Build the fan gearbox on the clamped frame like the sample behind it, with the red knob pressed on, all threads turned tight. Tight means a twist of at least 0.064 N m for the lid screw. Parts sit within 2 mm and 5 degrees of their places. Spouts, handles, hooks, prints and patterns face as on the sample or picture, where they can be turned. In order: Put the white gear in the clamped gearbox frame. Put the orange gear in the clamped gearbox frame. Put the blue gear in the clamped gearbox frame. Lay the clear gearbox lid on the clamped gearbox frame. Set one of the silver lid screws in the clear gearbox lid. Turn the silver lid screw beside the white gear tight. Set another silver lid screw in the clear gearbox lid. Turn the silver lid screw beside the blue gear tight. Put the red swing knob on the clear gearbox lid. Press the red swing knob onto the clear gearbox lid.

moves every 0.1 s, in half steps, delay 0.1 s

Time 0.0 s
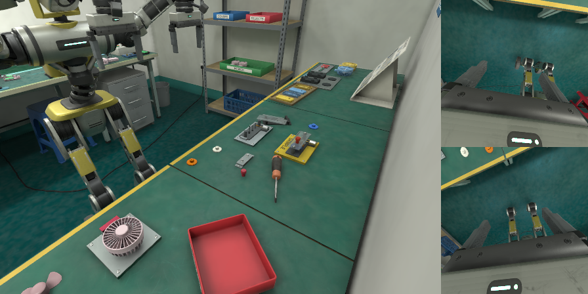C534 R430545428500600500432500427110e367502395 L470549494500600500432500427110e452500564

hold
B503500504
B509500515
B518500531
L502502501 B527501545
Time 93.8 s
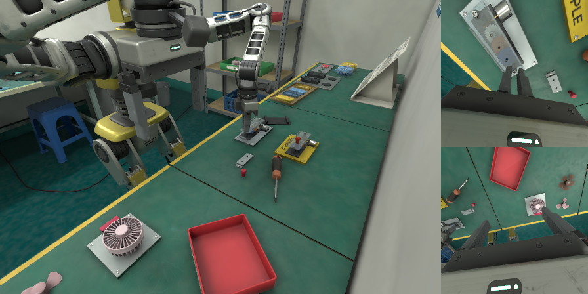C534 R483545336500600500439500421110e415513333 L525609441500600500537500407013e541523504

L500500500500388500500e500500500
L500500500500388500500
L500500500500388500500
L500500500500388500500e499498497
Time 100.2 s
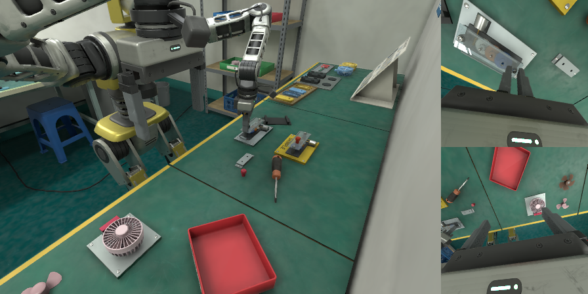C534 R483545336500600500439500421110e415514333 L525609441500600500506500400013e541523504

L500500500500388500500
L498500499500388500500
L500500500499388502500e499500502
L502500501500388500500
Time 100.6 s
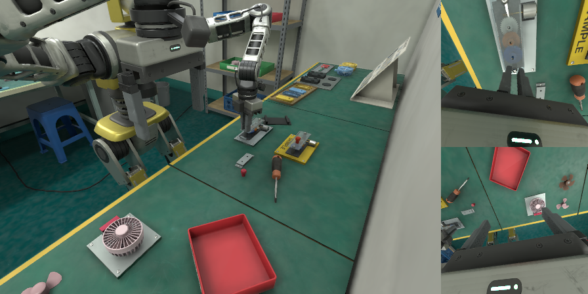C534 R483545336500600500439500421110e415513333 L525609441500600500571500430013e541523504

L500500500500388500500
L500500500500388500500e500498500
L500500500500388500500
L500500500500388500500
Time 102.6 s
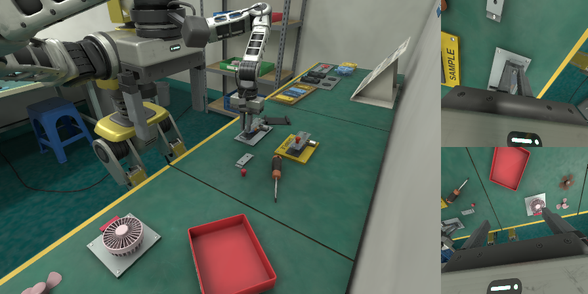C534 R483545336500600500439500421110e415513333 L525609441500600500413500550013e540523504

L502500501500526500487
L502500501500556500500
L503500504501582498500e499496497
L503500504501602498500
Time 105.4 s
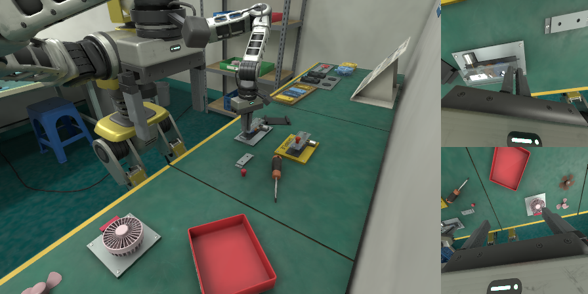C534 R483545336500600500439500421110e415514333 L525610440500600499403500477007e540523504

L500500504503582499500
L500500504503546499510
L500500504503498499506e500494500
L502500501500456500500e499492497
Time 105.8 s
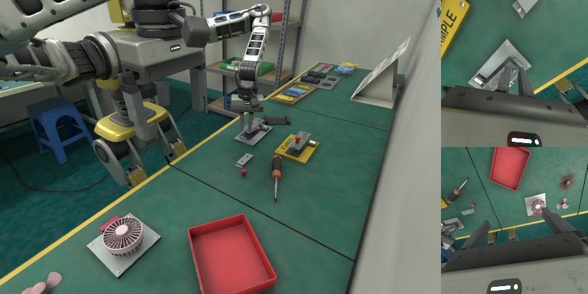C534 R483545336500600500439500421110e415514333 L525610441500600500400500502014e541523504

L501500498500422500500
L500500500500398500500
L500500500500390500500
L500498500500388500500e499498497
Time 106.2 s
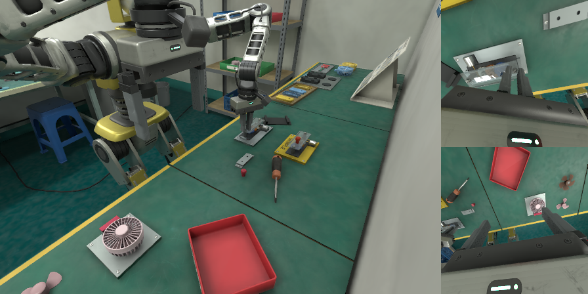C534 R483545336500600500439500421110e415513333 L525610441500600500422500437013e541524504

L500500500500388500500
L500500500500388500500
L500500500500388500500e499500497
L500500500500388500500
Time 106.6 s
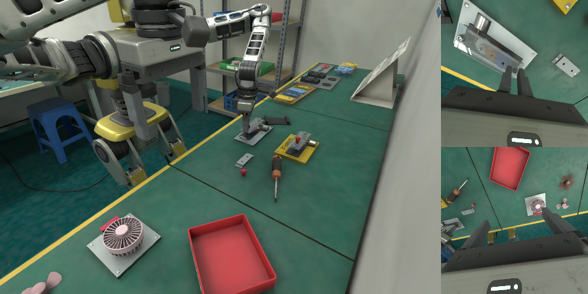C534 R483545336500600500439500421110e415513333 L525610441500600500495500400013e541523504

L500500500500388500500e499498497
L497500501499388502500
L500500500500388500500
L500500500500388500500e499496497
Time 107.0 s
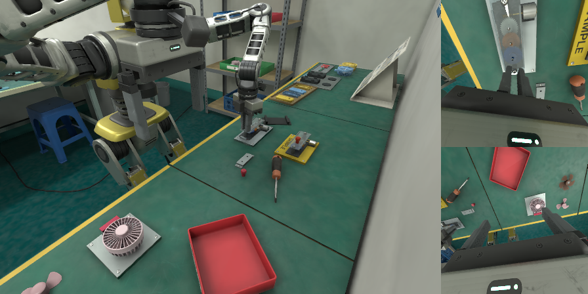C534 R483545336500600500439500421110e415513333 L525610441500600500578500438013e541524504

L500500500500388500500
L498500499500388500500
L497500501500388500500
L500500500500388500500e499496497
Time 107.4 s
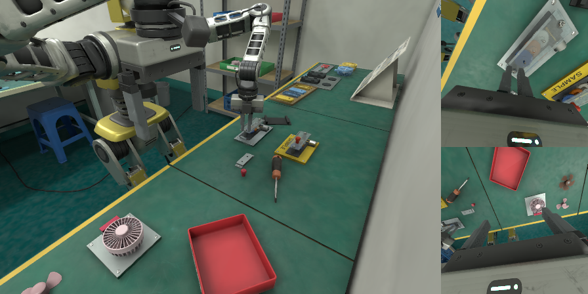C534 R483545336500600500439500421110e415513333 L525610441500600500599500517013e541524504

L500500500500388500500
L500500500500388500500
L500500500500388500500
L500500500500388500500e499498497
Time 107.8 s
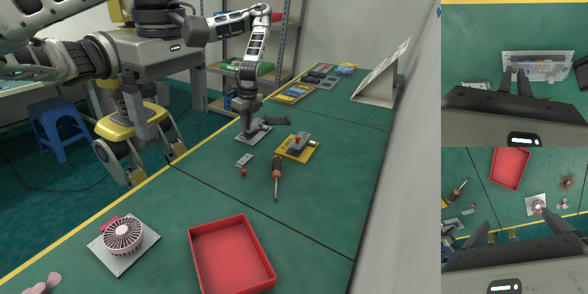C534 R483545336500600500439500421110e415513333 L525610441500600500561500579013e541524504

L500500500500388500500
L500500500500388500500
L500500500500388500500e499496497
L500500500500388500500
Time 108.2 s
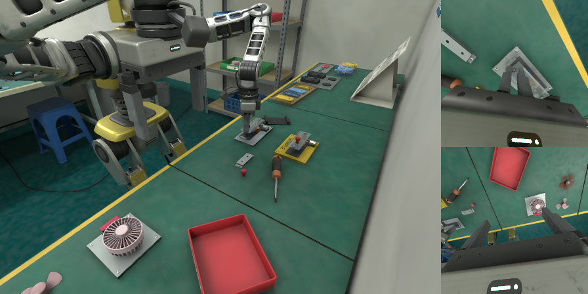C534 R483545336500600500439500421110e415513333 L526610441500600500482500598013e541523504

L496500500500388500500
L498500499500392500500
L500500500500418500500e499496497
L502500501500448500500
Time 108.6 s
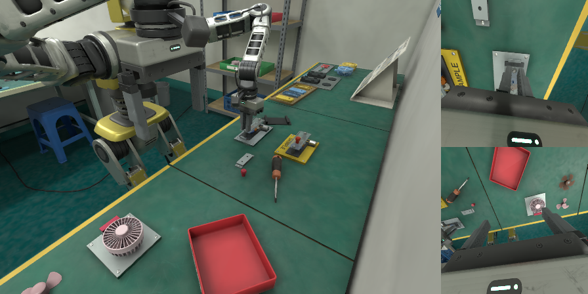C534 R483545336500600500439500421110e415513333 L525610441500600500420500559013e541523504

L500500500500476500500
hold
hold
L497500498500526500487
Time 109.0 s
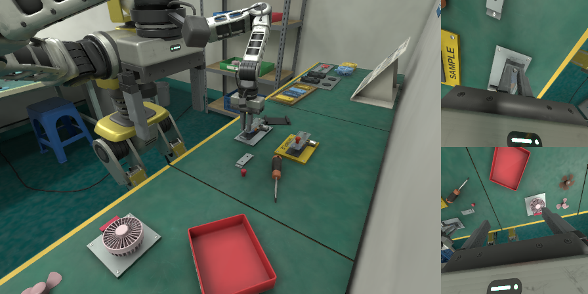C534 R483545336500600500439500421110e415513333 L526610441500600500414500550013e540523504

L497500498500554500500
L497500498500582500500
L497500498500602500500e499498497
L497500498502612501500
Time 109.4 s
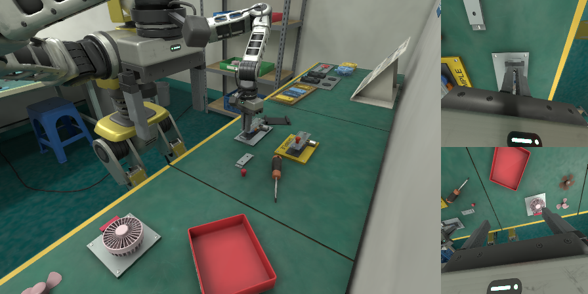C534 R483545336500600500439500421110e415513333 L526610441501600500454500589007e541523504

L496500500502614501500
L496500500499614502500e500502500
L496500500499614502500
L497500501501614503500
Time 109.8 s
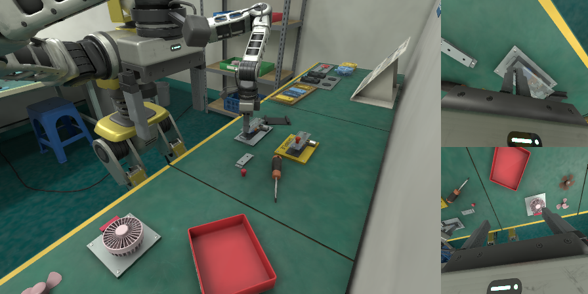C534 R483545336500600500439500421110e415513333 L526610440501600500536500593007e541523504

L497500501501612503500e499498497
L496500503500612500500
L496500503500614500500
L496500503502614501500
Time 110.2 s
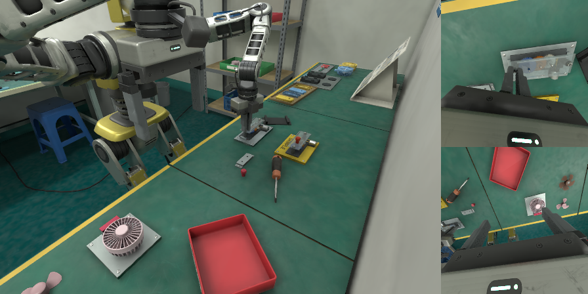C534 R483545336500600500439500421110e415513333 L525610440501600499594500535007e541523504

L498500503502614501500e499500497
L498500503502614501500
L499500502502612501500
L499500502502612501500e500496500
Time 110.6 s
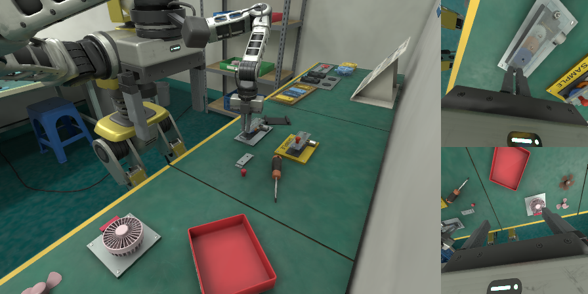C534 R483545336500600500439500421110e415513333 L525610440500600500583500445007e541524504

L499500502500612500500
L499500502500612500500
L501500503500612500500e499498502
L501500503500612500500
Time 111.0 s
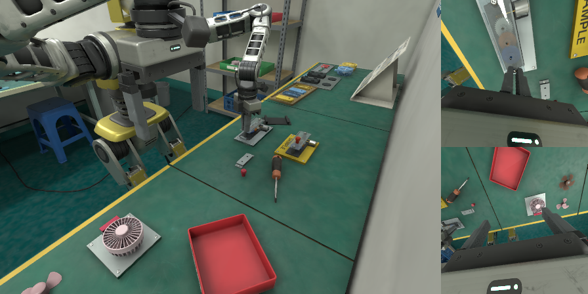C534 R483545336500600500439500421110e415514333 L525610441500600500514500401007e541523504

L502500501501612498500
L500498500501612498500
L500498500500612500500e499496497
L500498500500612500500
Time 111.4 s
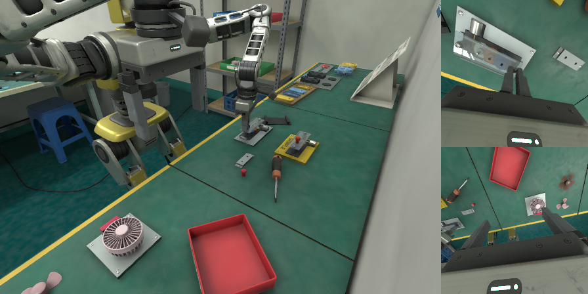C534 R483545336500600500439500421110e415513333 L525610441500600500444500417007e541523504

L500498500500612500500
L500498500500612500500e499498497
L501498498500608500500
L499500497500584500500
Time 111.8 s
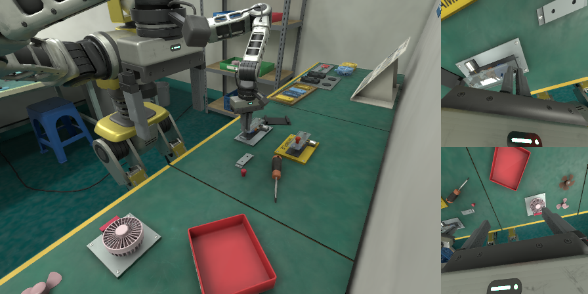C534 R483545336500600500439500421110e415513333 L525610441500600500400500493008e541523504

L498500499500550500510
L498500499500500500506
L500500500500456500500
L500500500500422500500e500494500
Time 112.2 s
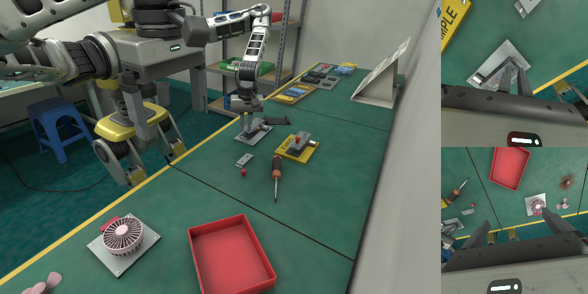C534 R483545336500600500439500421110e415513333 L525610441500600500400500491014e541524504

L500500500500400500500
L500500500500392500500
L500500500500390500500e499496502
L502500501500390500500
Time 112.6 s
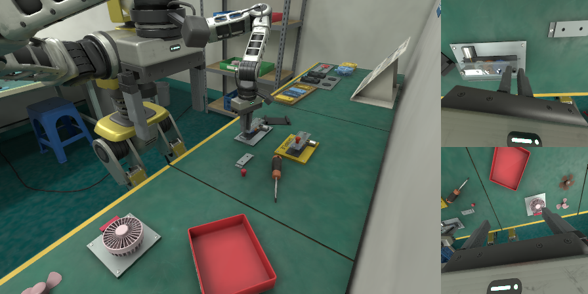C534 R483545336500600500439500421110e415514333 L525610441500600500436500423014e541523504

L500500500500390500500
L500500500500390500500
L500500500500390500500e500498500
L500500500500390500500
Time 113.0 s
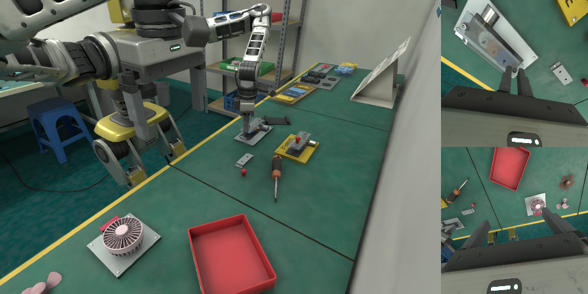C534 R483545336500600500439500421110e415514333 L526610441500600500513500401014e541523504

L496500500500396500500
L500500500500420500500
L500500500500450500500e500496500
L500500500500476500500
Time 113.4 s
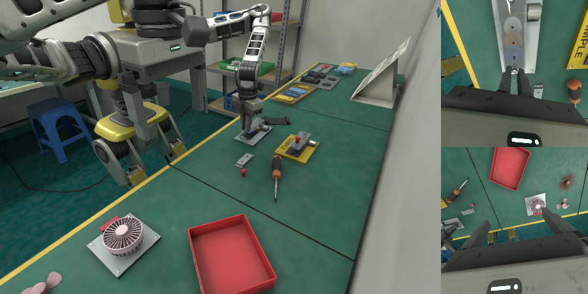C534 R483545336500600500439500421110e415513333 L525610441500600500567500426014e541523504

hold
hold
hold
L500502500500500500487
L500502500500504500500
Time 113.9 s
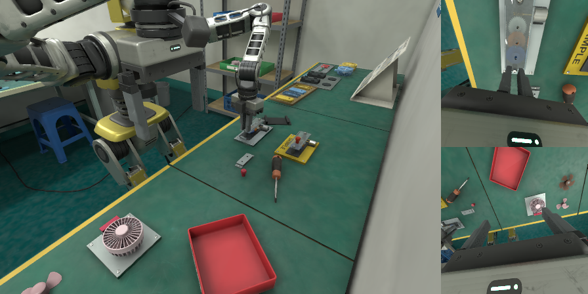C534 R483545336500600500439500421110e415513333 L525610441500600500569500428010e541523504

L499502502500522500500
L499502502500546500500
L500502500500570500500
L500502500500584500500e499498497
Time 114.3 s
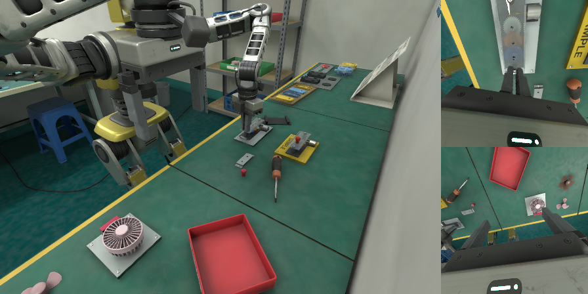C534 R483545336500600500439500421110e415513333 L525610441500600500551500414008e541524504

L500502500500570500500
L500502500500546500500
L500502500500524500500
hold
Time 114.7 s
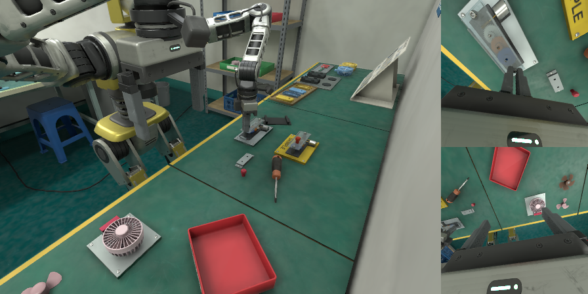C534 R483545336500600500439500421110e415514333 L525610441500600500508500400008e541523504

hold
L500502500500518500500
L500502500500538500500
L500502500500558500500
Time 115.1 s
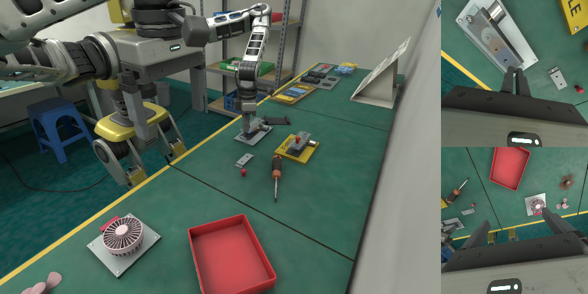C534 R483545336500600500439500421110e415514333 L525610441500600500498500400007e541524504

L500502500500572500500e499496497
L500502500500580500500
L500502500500578500500
L500502500500558500500
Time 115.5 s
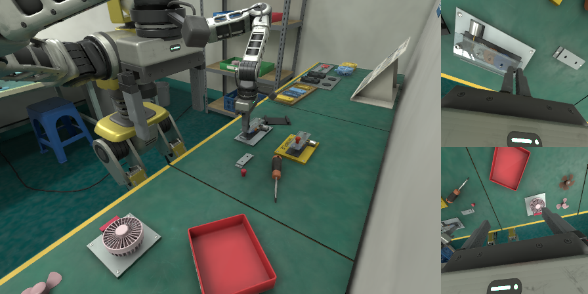C534 R483545336500600500439500421110e415514333 L525610441500600500447500415008e541523504

L501502498500538500500
L501502498500518500500
L501502498500506500500
hold
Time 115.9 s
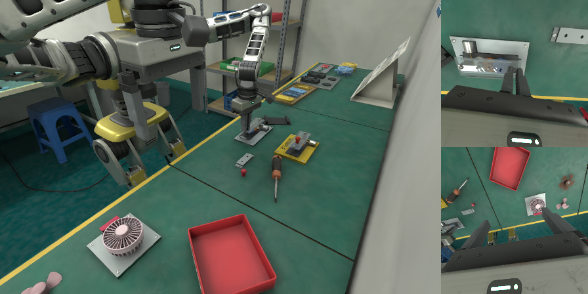C534 R483545336500600500439500421110e415514333 L525610441500600500428500430007e541524504

hold
L501502498500518500500
L501502498500538500500e500498496
L500502500500558500500
